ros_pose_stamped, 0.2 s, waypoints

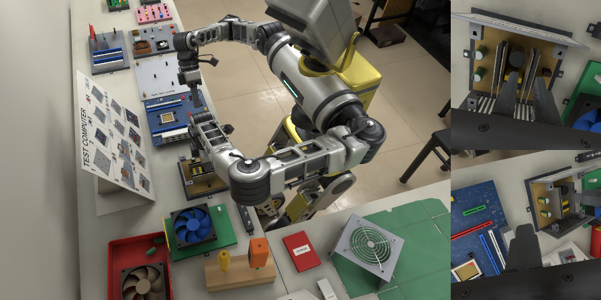R 311 -243 170, 5 50 -87, 9 86 50, 0. L 356 -43 90, 0 -1 -100, 11 99 -1, 20. Base. Camera 539 559 996, -23 -56 -80, -92 39 -1
right_pose: {position: {x: 0.3111, y: -0.2431, z: 0.1696}, orientation: {x: 0.051, y: 0.964, z: 0.259, w: 0.014}}
right_gripper: {position: 0.0000}
left_pose: {position: {x: 0.3557, y: -0.0432, z: 0.0903}, orientation: {x: -0.055, y: -0.998, z: 0.003, w: 0.000}}
left_gripper: {position: 0.0205}
base: {forward: 0.0000, left: 0.0000, turn_left: 0.000}

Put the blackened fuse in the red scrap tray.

right_pose: {position: {x: 0.3111, y: -0.2432, z: 0.1695}, orientation: {x: 0.051, y: 0.964, z: 0.259, w: 0.014}}
left_pose: {position: {x: 0.3630, y: -0.0108, z: 0.0848}, orientation: {x: -0.055, y: -0.998, z: 0.002, w: 0.001}}
left_gripper: {position: 0.0193}
